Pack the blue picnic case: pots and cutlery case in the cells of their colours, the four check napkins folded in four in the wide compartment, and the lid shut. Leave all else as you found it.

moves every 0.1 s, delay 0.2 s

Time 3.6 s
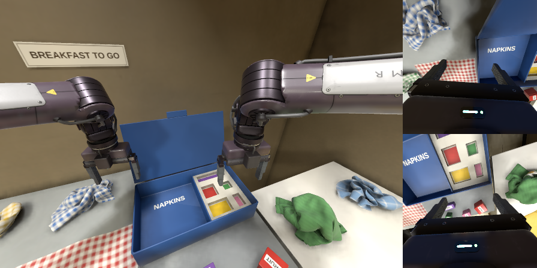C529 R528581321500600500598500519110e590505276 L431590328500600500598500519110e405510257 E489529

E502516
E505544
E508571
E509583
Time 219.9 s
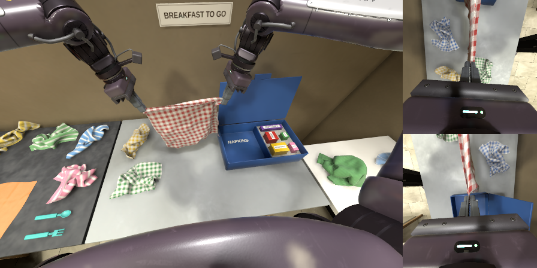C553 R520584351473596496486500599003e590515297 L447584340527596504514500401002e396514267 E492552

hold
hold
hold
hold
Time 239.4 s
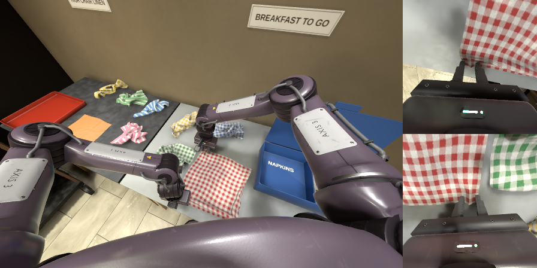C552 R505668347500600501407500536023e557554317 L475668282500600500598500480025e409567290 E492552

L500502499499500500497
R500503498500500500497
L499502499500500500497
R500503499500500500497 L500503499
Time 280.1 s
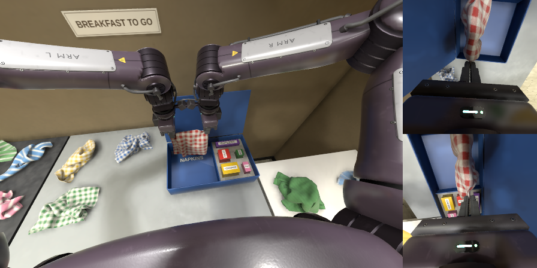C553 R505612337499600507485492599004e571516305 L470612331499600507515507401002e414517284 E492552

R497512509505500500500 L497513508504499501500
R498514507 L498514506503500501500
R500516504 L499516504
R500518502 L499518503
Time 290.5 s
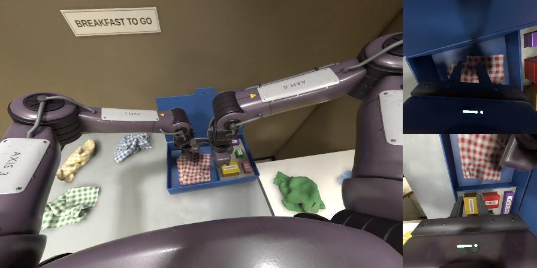C553 R516630311500600500485500599030e583531308 L485656338504597525599501484034e422553296 E492552

hold
hold
hold
L499499499
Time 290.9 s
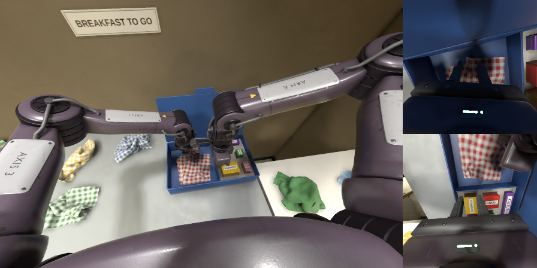C553 R516630311500600500485500599030e583531308 L485657339504597526599501484034e422554296 E492552

hold
L499499499
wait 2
L496504501502498499466
L492508503504496499500
L491509503505495499500
L493508503506495499500
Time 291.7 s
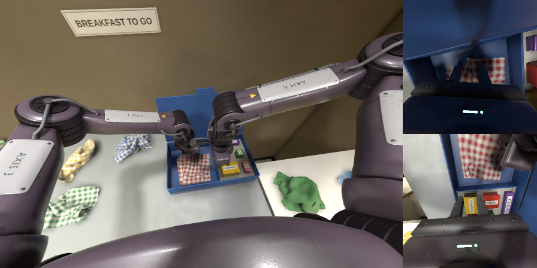C553 R516630311500600500485500599030e583531308 L484657340504596527599500485034e421555296 E492552

L496509502504496499500
L500509501501497500500
L501510500500498500500
L502509499500498500500
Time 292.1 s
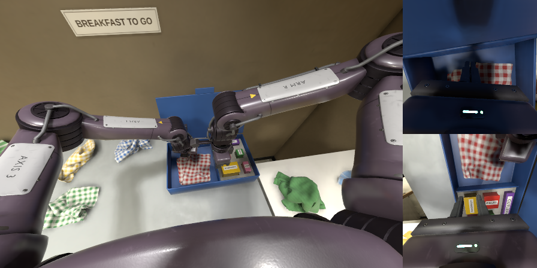C553 R516630311500600500485500599030e583531308 L482662341503594534600500492000e419558295 E492552

L501505500
hold
hold
hold
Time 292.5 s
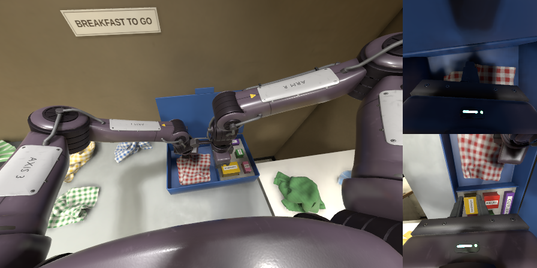C553 R516630311500600500485500599030e583531308 L482665342502594534600500495000e421561295 E492552

hold
L500500499
hold
L500501499
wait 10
L497501499
L493501498
L489501497
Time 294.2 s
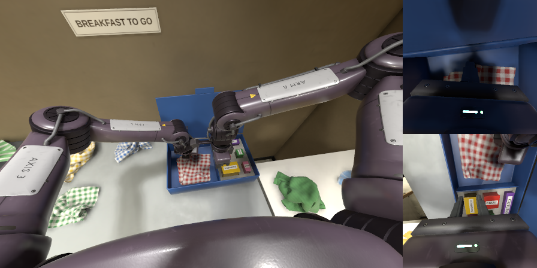C553 R516630311500600500485500599030e583531308 L482666342502594534600500495000e422561296 E492552

L488502497
L487502497
L487502496
L487503497
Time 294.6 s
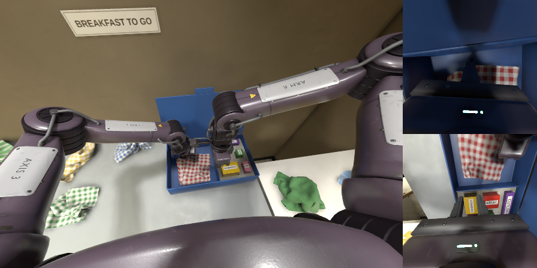C553 R516630311500600500485500599030e583531308 L479666341502594534600499495000e418561295 E492552

L487503497
L485503496
L486503496
L489503497
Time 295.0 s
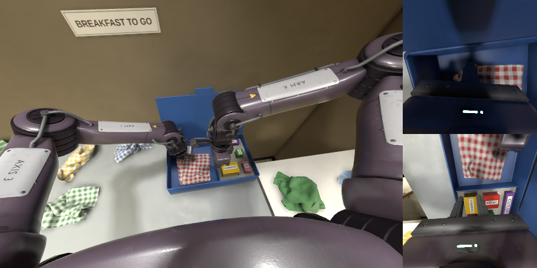C552 R516630311500600500485500599030e583531308 L475666341503594534600499495000e414560293 E492552

L492503498
hold
hold
L498498499500500500500
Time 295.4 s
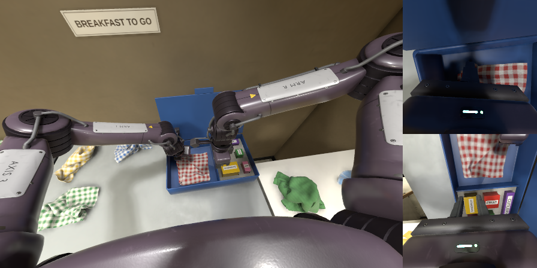C553 R516630311500600500485500599030e582531308 L473666340502594534600499495000e412560292 E492552

L495490497500500501500
L493482494499501501500
L494476493498504501500
L498476493497506501500
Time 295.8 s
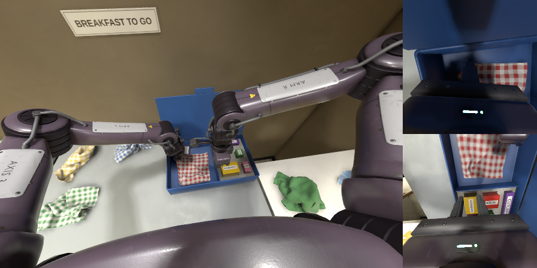C553 R516630311500600500485500599030e582531308 L473664339502594534600500495000e412559292 E492552

L500477494496507501500e498482500
L500478494495507501500e499483500
L499477494495507501500
L499477493495507501500
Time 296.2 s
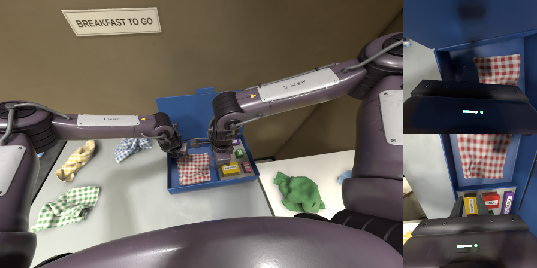C553 R516630311500600500485500599030e583531308 L472654337503595530599501487000e409552291 E492552

L498478492496508501500
L497480491496508501500
L494483488496511501500
L491485485496515502500
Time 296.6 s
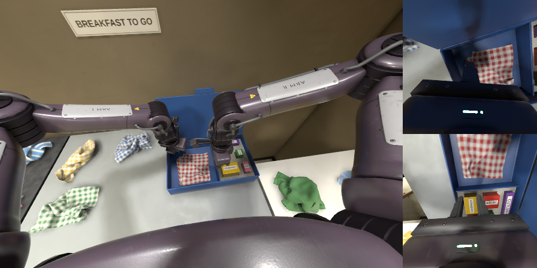C553 R516631311500600500485500599030e583531308 L471644334505597522597501476000e407546289 E492552

L489487484496516503500
L488488483496517503500e493488493
L488489482496517503500e494487493
L488488482496516503500
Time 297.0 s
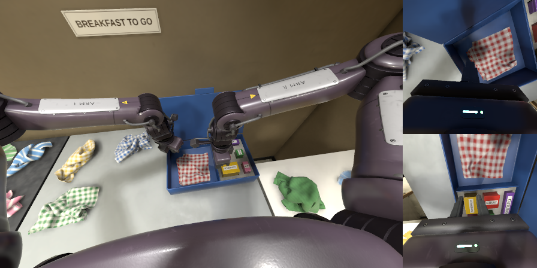C553 R516631311500600500485500599030e583531308 L467638329506599515590502456000e403541286 E492552

L487488482496516503500
L487489482496517503500
L488489482497517503500
L488488482497516503500
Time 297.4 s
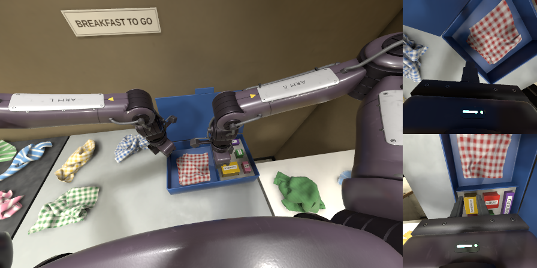C553 R516630311500600500485500599030e583531308 L462632321504600508575502434000e399536282 E492552

L488488482496516503500
L488489484496516503500e497488493
L493493490498510502500e501492497
hold
